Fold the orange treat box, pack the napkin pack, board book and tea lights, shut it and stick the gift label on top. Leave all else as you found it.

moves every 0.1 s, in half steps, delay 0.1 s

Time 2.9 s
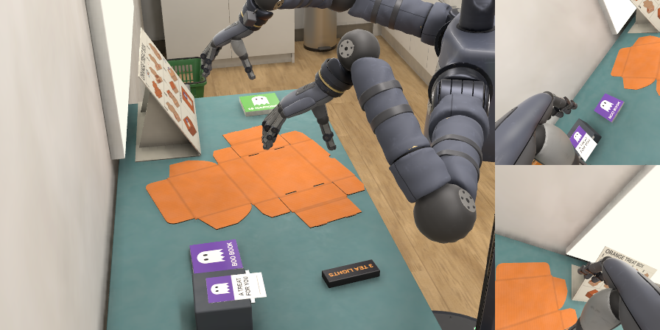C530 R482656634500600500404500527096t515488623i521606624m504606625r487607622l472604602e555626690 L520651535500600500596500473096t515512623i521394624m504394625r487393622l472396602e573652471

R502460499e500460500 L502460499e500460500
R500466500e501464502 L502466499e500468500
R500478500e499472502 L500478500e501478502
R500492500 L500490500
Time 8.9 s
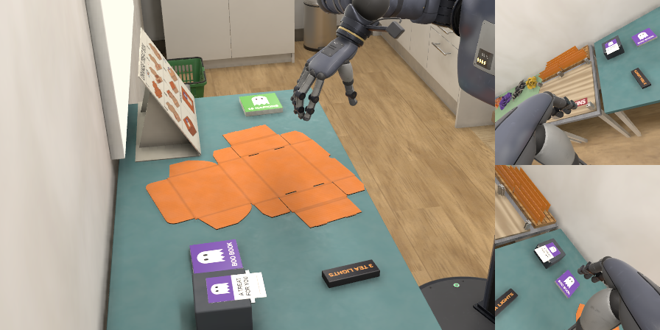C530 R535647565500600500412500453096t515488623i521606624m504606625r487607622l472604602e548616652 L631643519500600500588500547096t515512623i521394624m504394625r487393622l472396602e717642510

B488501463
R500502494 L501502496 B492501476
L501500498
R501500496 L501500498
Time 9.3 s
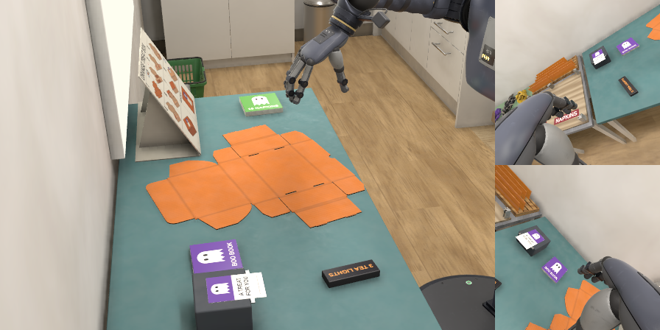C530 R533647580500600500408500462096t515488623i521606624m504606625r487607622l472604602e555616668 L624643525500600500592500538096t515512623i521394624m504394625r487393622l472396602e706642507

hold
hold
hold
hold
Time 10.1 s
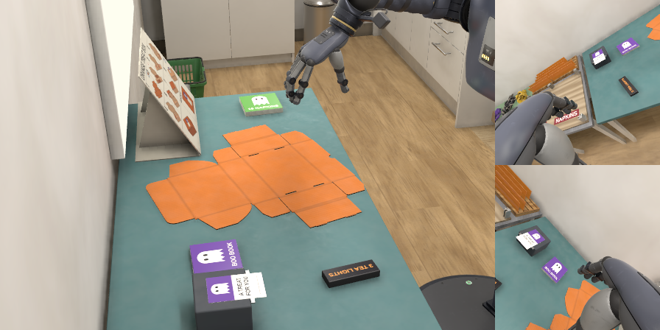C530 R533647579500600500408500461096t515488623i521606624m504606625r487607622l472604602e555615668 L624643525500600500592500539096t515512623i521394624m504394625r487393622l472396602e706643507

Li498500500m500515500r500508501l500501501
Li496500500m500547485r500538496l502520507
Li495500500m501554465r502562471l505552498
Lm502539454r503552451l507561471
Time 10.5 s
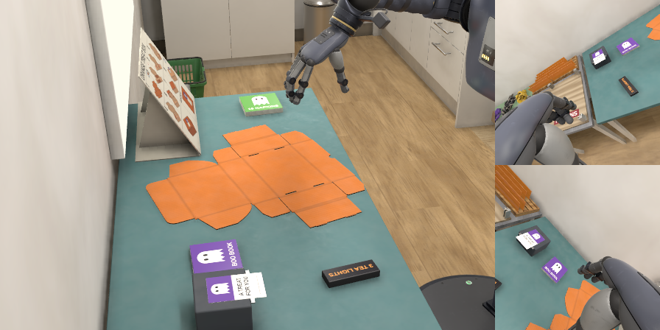C530 R533647579500600500408500461096t515488623i521606624m504606625r487607622l472604602e555615668 L624643525500600500592500539085t515512623i518395624m504430617r487422620l473410608e706643507

Li498500500m502516466r503524452l505539452
Lr501504474l502512465
Ll500499484
Ll501500497
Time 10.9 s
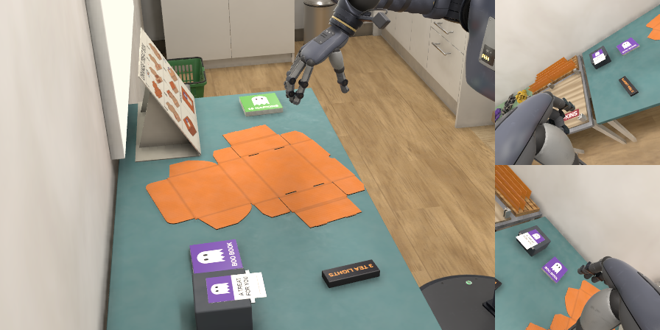C530 R533647579500600500408500461096t515488623i521606624m504606625r487607622l472604602e555615668 L624643525500600500592500539072t515512623i515395624m506456575r490460567l479462564e706643507

Rm500499500 Ll501500498
Ri498500500m500485500r500492501l500499501 Ll500500498
Ri496500500m500453485r500462496l502480507 Ll500500499
Ri495500500m501446465r502438471l505448498 Ll500499499
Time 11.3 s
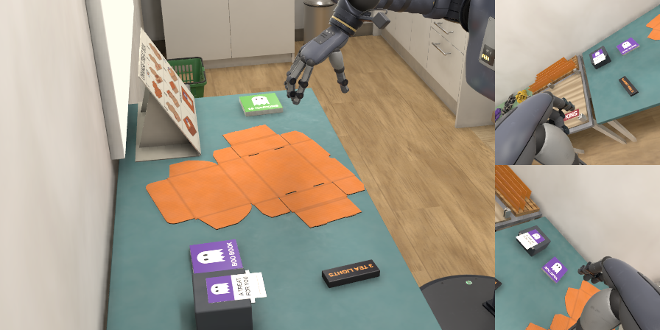C530 R533647579500600500408500461096t515488623i520606624m504595625r487600622l472603603e555615668 L624643525500600500592500539072t515512623i515394624m506457575r490460567l479462560e706643507

Rm502461454r502449450l507439471
Ri498500500m502484466r503476452l505461452
Rl502488465
Rr500500492l500501484
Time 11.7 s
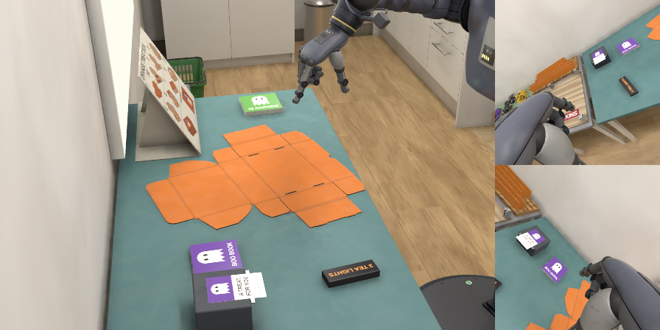C530 R533647579500600500408500461072t515488623i516605624m506544577r490540570l479537569e555615668 L624643525500600500592500539072t515512623i515394624m506457575r490460567l479461560e706643507

Rr500500498
Rm500500499l500501497
R502502499497500497500
R505506496493500492500
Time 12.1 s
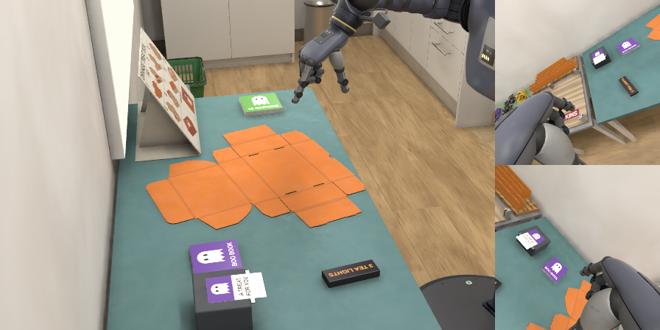C530 R533647579500600500408500461072t515488623i515606624m506544574r490540566l478539560e555615668 L624643525500600500592500539072t515512623i515394624m506457575r490460567l479461560e706643507

R509512495490500488500e497504509
R510516493486502481500e496504514
R515516489482504476500e495512516
R519518488478504469500e493516517
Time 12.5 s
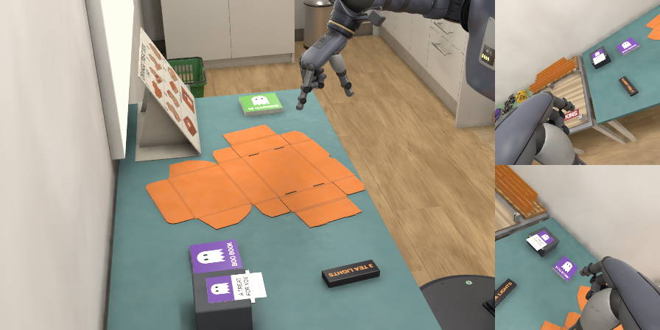C530 R536650577512599491408507462072t515488623i515606624m506544574r490540566l478539560e555617670 L624643525500600500592500539072t515512623i515394624m506457575r490460567l479461560e706643507

R521516487474506464500e492520528
R523512485471508459500e492518530
R526506484466512452500e492522530
R524498484463516447500e492526534
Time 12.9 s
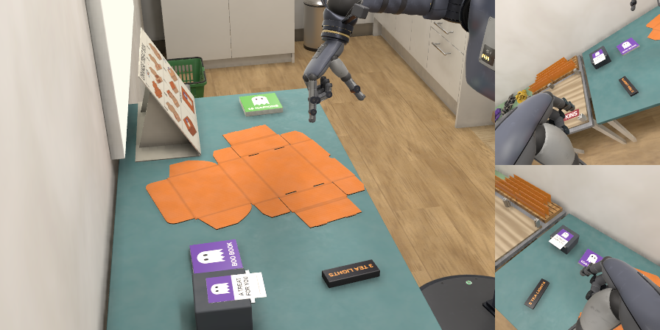C530 R542652573538588470411526463072t515488623i515606624m506544574r490540566l478539560e553620675 L624643525500600500592500538072t515512623i515394624m506457575r490460567l479461560e706643507

R521488485459520441500e492530542
R514478490457526436500e493530546
R502466493457530427500e496530547
R487454498456534424500e497528547
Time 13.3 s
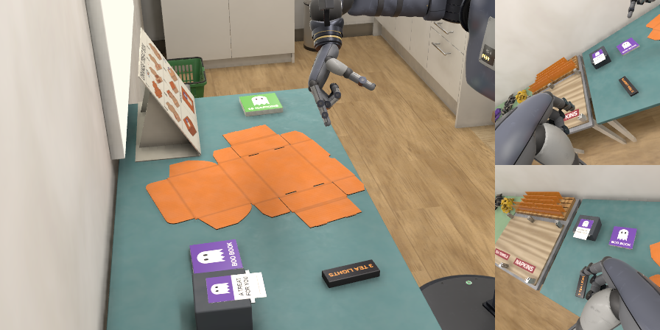C530 R547647568562549439424555466072t515488623i515606624m506544574r490540566l478539560e551626683 L624643525500600500592500539072t515512623i515394624m506457575r490460567l479461560e706643507

R466450506455538420500e499534551
R446446516453542414500e500534556
R422446532454548410500e504536555
R398454548454552405500e507534556
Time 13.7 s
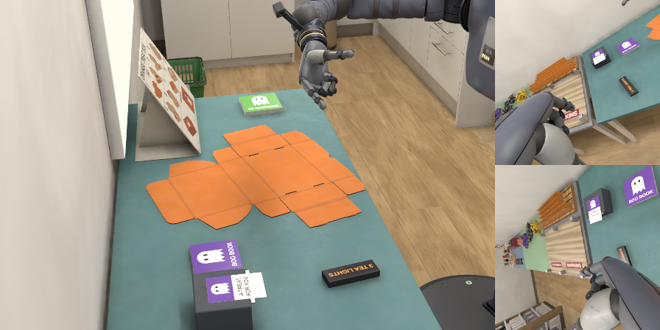C530 R537634569549484414456581460072t515488623i515606624m506544574r490540566l478539560e551633694 L624643525500600500592500538072t515512623i515394624m506457575r490460567l479461560e706643507

R378466566454554403500e512532561
R363490586453558401500e514532560
R355514607455562399500e516530558
R350544627455564399500e521532561
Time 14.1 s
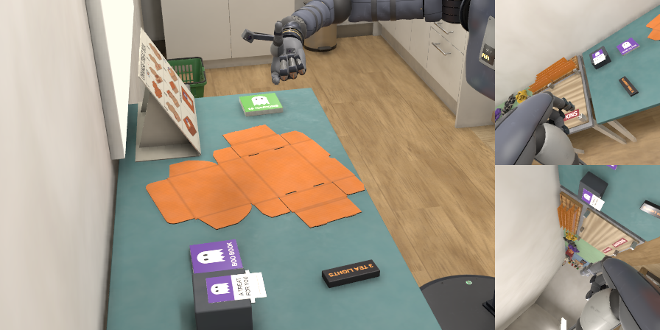C530 R506627586481441422498580440072t515488623i515606624m506544574r490540566l478539560e553640707 L624643525500600500592500538072t515512623i515394624m506457575r490460567l479461560e706643507

R358566644455566401500e521524556
R373594660456568403500e523518556
R394616672458570402500e528518558
R420624677458570408500e529518554
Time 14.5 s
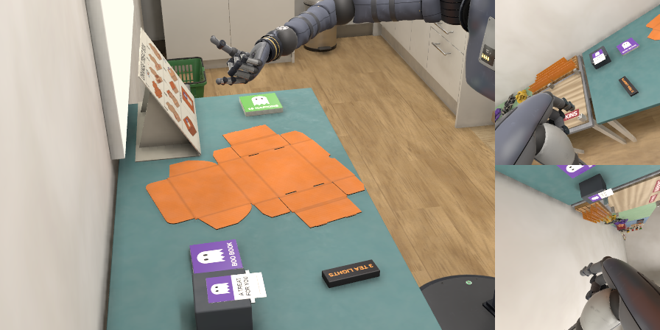C530 R474644621412464469511549414072t515488623i515606624m506544574r490540566l478539560e558645720 L624643525500600500592500539072t515512623i515394624m506457575r490460567l479461560e706643507

R446628673459570414500
R471624666463570419500
R493614655465568425500
R511600639464564431500
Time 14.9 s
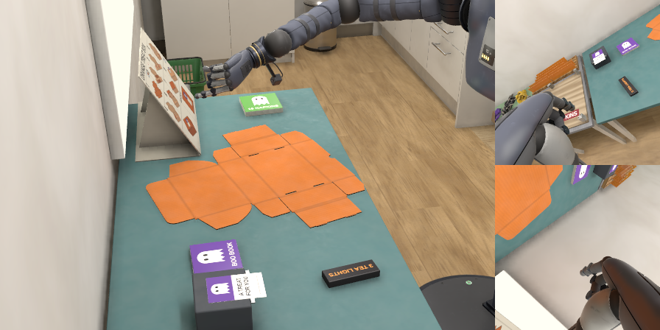C530 R464674661406525522484521404072t515488623i515606624m506544574r490540566l478539560e564647731 L624643525500600500592500539072t515512623i515394624m506457575r490460567l479461560e706643507

R522584621466558437500e521506527
R530568604466554443500
R535554588468550449500
R536540571469544453500
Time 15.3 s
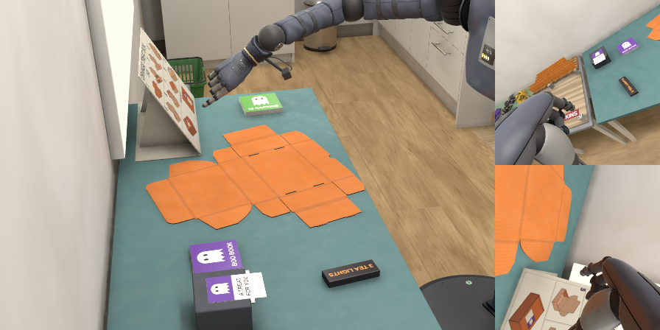C530 R470694687443571542450512414072t515488623i515606624m506544574r490540566l478539560e569648737 L624643525500600500592500539072t515512623i515394624m506457575r490460567l479461560e706643507

R533528555468538457500
R532518543469534461500
R531510534471532467500
R528506525472528471500
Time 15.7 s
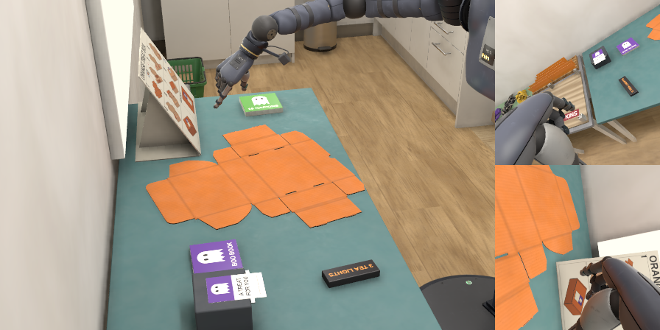C530 R479700699481592534431512429072t515488623i515606624m506544574r490540566l478539560e572647741 L624643525500600500592500539072t515512623i515394624m506457575r490460567l479461560e706643507

R525500520475522474500
R521498514478518477500
R516496512480516483500
R512496507483512486500e506506505
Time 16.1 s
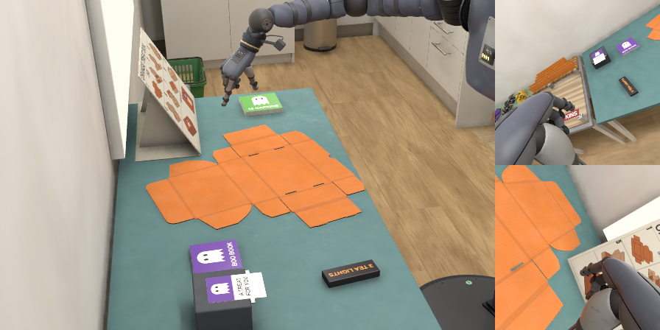C530 R486701702503598517422513439072t515488623i515606624m506544574r490540566l478539560e573647743 L624643525500600500592500539072t515512623i515394624m506457575r490460567l479461560e706643507

R512494505488508489500e501504502
R507496502491506492500e502502501
R503496503494504495500
R502500501
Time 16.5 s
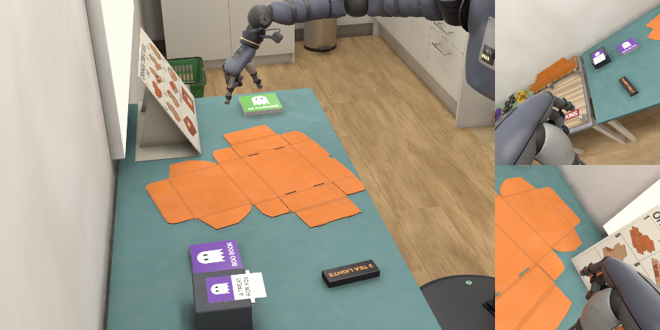C530 R488700703511599508419513442072t515488623i515606624m506544574r490540566l478539560e574647744 L624643525500600500592500539072t515512623i515394624m506457575r490460567l479461560e706643507

hold
hold
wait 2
Le493508498
hold
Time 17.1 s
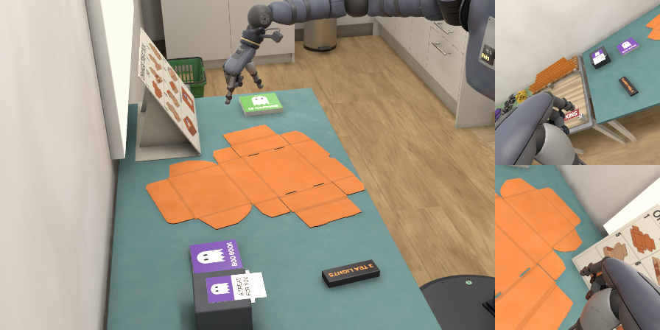C530 R488700703511599508419514442072t515488623i515606624m506544574r490540566l478539560e574647744 L624643525500600500592500539072t515512623i515394624m506457575r490460567l479461560e706643507

R498508499 L492510500e491510499
R491536497 L468544499
R485564492 L448574499501502498500
R482576489502500499500 L443588497
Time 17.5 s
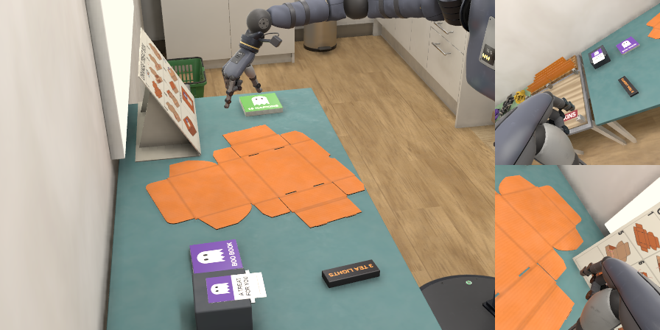C530 R487705702511599508419513442072t515488623i515606624m506544574r490540566l478539560e574648743 L620649525500600500592500538072t515512623i515394624m506457575r490460567l479461560e704645507

R483572491 L455590495499502498500e501518502
R488564493 L481590491501504498500
R493550496 L503590491503506497500
R498534499 L515588493503506495500
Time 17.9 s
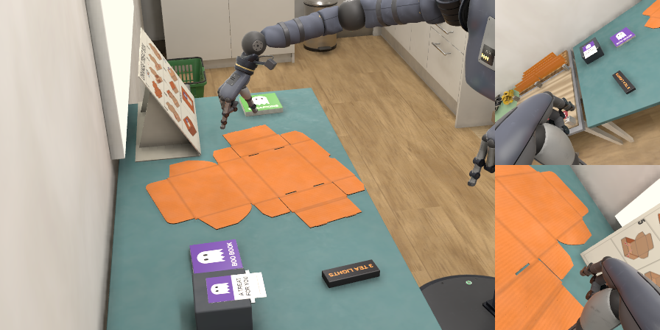C530 R483720700512599508419514443072t515488623i515606624m506544574r490540566l478539560e570655737 L613669523503600502593496536072t515512623i515394624m506457575r490460567l479461560e704650508

R499520498 L509580503500506494500
L482564524
L458550540499502498500e468476478
L449538545e441512485
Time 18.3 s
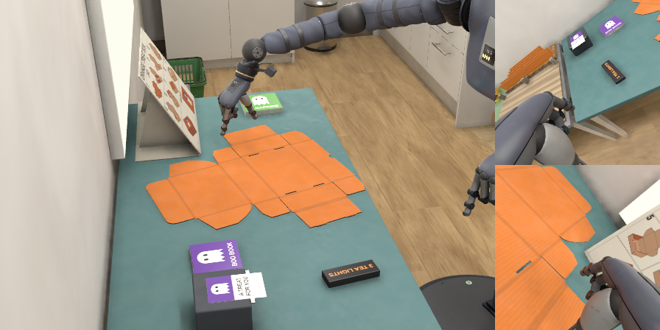C530 R483724700511599509419514443072t515488623i515606624m506544574r490540566l478539560e570657735 L612685526507600502594493532072t515512623i515394624m506457575r490460567l479461560e706661512

L447528545502500499500e423556500
L442526551502502499500e412562508
L436532557e402562515
L427536564500502500500e396566528
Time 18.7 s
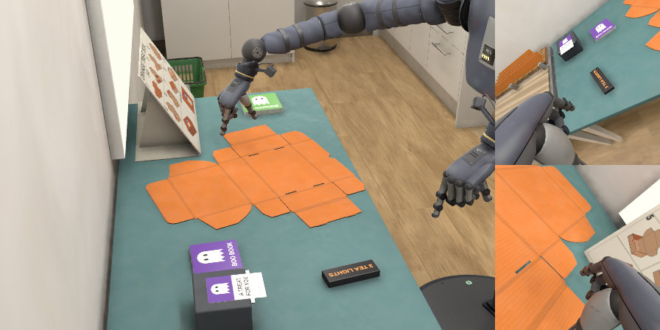C530 R483724700511599509419514443072t515488623i515606624m506544574r490540566l478539560e570657735 L599692537508600503595491531072t515512623i515394624m506457575r490460567l479461560e690669511

L425536569e397562538
L424536567499502498500
L426538566
L428538566502502499500
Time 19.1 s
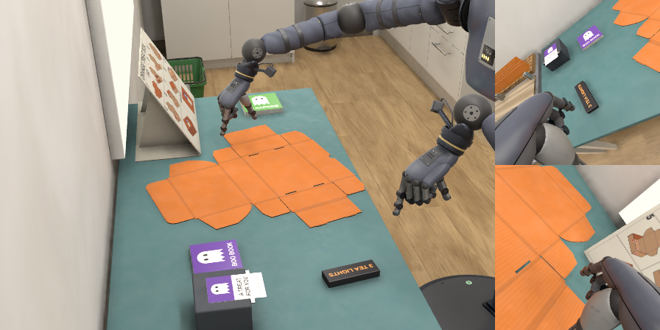C530 R483724700511599509419514443072t515488623i515606624m506544574r490540566l478539560e570657735 L583700552510599502595490530072t515512623i515394624m506457575r490460567l479461560e667682518

L428538566
L426538564500500500500
L426538566500502500500
L426536566502502499500
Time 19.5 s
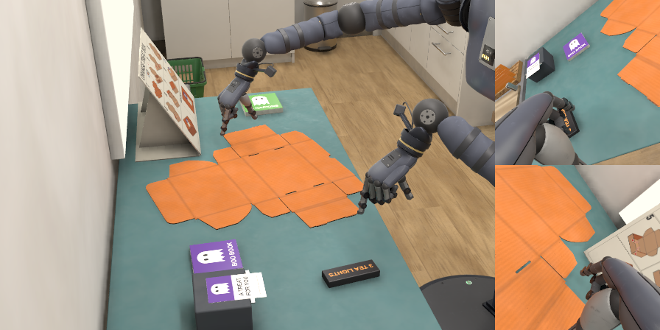C530 R483724700511599509419514443072t515488623i515606624m506544574r490540566l478539560e570657735 L566709566511599503595489529072t515512623i515394624m506457575r490460567l479461560e649689530

L427536564
L428536566500500500500
L426532566500502500500
L427526568
